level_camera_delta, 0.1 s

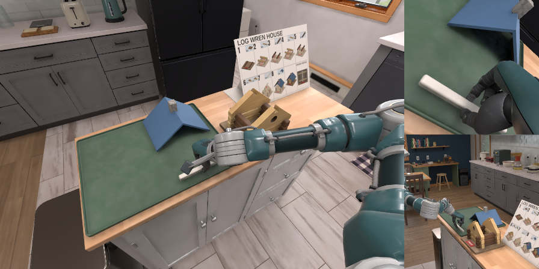R -2 512 342, -1 100 0, -48 0 87, 3, tips 15 34 124, 16 59 125, 7 43 71, -10 40 62, -21 39 56. Base. Head -18 46. Camera 1450, 0 73 69, 100 0 0

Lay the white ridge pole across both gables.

R501492499500500500497t501513496i502487496m500500497r500500497l501500499 B500500500 E500500
